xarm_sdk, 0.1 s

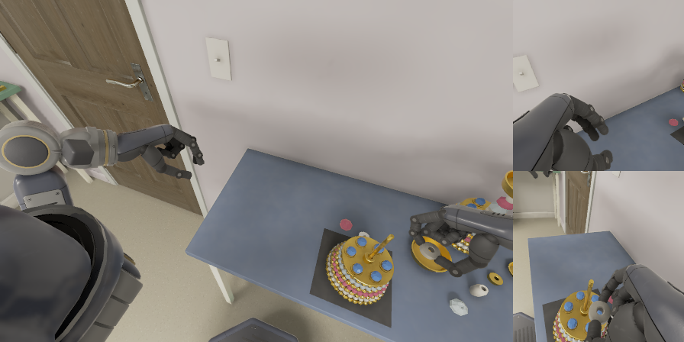R 352 -199 225, -32 28 -91, 67 74 -1, 13, tips 18 27 106, 18 65 108, 7 45 64, -10 43 57, -22 42 51. L 341 262 282, 17 -54 -82, -94 17 -30, 19, tips 15 -30 124, 24 -64 125, 6 -64 125, -10 -40 66, -21 -40 59. Base. Camera 104 28 629, 60 23 -76, 36 -93 0
right.set_servo_cartesian([351.7, -199.4, 225.4, -179.6, -25.0, 137.8])
right.set_gripper_position(116)
right.move_thumb(18.0, 26.8, 106.5)
right.move_index(17.9, 65.2, 107.6)
right.move_middle(6.5, 44.6, 63.5)
right.move_ring(-10.1, 42.9, 56.6)
right.move_little(-21.8, 41.8, 51.2)
left.set_servo_cartesian([341.3, 262.0, 282.5, -159.7, -28.7, -110.1])
left.set_gripper_position(172)
left.move_thumb(15.1, -29.6, 123.9)
left.move_index(24.2, -63.8, 125.3)
left.move_middle(5.9, -64.2, 125.0)
left.move_ring(-9.7, -40.3, 65.8)
left.move_little(-20.9, -39.5, 59.1)
base.move(0.0, 0.0, 0.0)

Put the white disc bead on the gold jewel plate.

right.set_servo_cartesian([363.7, -158.7, 233.8, -180.0, -24.8, 132.0])
right.set_gripper_position(0)
right.move_thumb(18.0, 31.5, 104.6)
right.move_index(19.0, 57.2, 104.5)
right.move_middle(6.5, 44.6, 63.4)
right.move_ring(-10.2, 43.3, 55.6)
right.move_little(-21.4, 41.9, 51.1)
left.set_servo_cartesian([341.9, 261.9, 282.6, -159.6, -28.7, -110.1])
left.set_gripper_position(173)
left.move_index(24.2, -64.2, 125.4)
left.move_ring(-9.7, -40.3, 65.9)
left.move_little(-21.5, -39.5, 58.5)
base.move(0.1, 0.0, 0.0)
